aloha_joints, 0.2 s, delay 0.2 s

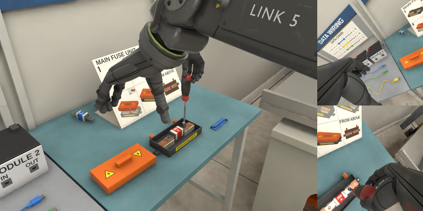R joints 113 23 -130 96 104 -73 157, 513 -125 242, 3 37 -93, -7 -92 -37, 23, tips 12 21 104, 18 57 105, 4 57 105, -11 52 102, -23 53 92. L joints 38 111 -23 128 94 -60 33, 399 377 425, 0 0 -100, -100 0 0, 81, tips 13 10 103, 18 -89 104, 3 -90 105, -11 -90 102, -24 -88 86. Torso joints 884. Base. Camera 201 678 648, 40 -76 -51, -89 -46 -1
[0.665, 1.935, -0.403, 2.239, 1.645, -1.054, 0.570, 1.00, 0.013, 0.010, 0.103, 0.018, -0.089, 0.104, 0.003, -0.090, 0.105, -0.011, -0.090, 0.102, -0.024, -0.088, 0.086, 1.974, 0.395, -2.268, 1.669, 1.820, -1.274, 2.738, 0.29, 0.012, 0.021, 0.104, 0.018, 0.057, 0.105, 0.004, 0.057, 0.105, -0.011, 0.052, 0.102, -0.023, 0.053, 0.092, 0.884, 0.000, 0.000, 0.000]

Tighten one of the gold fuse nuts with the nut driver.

[0.665, 1.935, -0.402, 2.239, 1.645, -1.054, 0.570, 1.00, 0.013, 0.010, 0.103, 0.018, -0.089, 0.104, 0.003, -0.090, 0.105, -0.011, -0.090, 0.102, -0.024, -0.088, 0.086, 1.972, 0.427, -2.251, 1.700, 1.743, -1.249, 2.472, 0.36, 0.012, 0.018, 0.104, 0.018, 0.059, 0.105, 0.004, 0.061, 0.106, -0.011, 0.055, 0.102, -0.023, 0.057, 0.092, 0.884, 0.000, 0.000, 0.000]
